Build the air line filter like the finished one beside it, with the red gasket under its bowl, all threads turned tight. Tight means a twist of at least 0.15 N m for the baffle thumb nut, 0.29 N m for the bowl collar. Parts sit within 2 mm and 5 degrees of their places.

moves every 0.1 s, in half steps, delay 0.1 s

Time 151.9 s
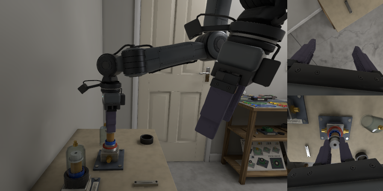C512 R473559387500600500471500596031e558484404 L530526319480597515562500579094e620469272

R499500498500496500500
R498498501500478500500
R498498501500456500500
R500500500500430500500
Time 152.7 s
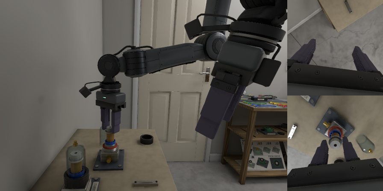C512 R473559387500600500415500552038e559485409 L530526319480597515562500579094e620469272

R500500500500400500500
R500500500500398500500
R500500500500400500500e485498522
R500500500500400500500
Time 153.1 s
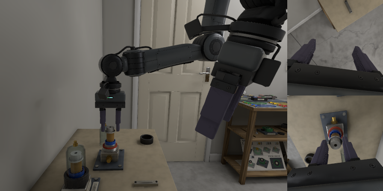C512 R473559387500600500403500476038e558485412 L530526319480597515562500579094e620469272

R498500501499400498500
R500500500499400498500
R499500498500400500500
R500500500500400500500
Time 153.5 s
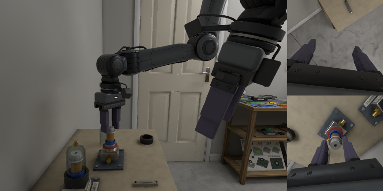C512 R473559387500600500448500415038e554484417 L530526319480597515562500579094e620469272

R500500500499400498500e463492525
R500500500499400498500
R500500500500400500500
R502500499500400500500
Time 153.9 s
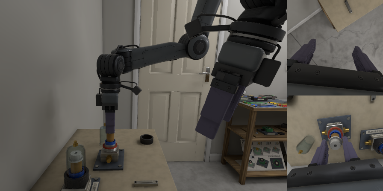C512 R473559387500600500524500403038e546482423 L530526319480597515562500579094e620469272

R500500500499400498500
R498500501499400498500
R500500500500400500500
R502500499500400500500
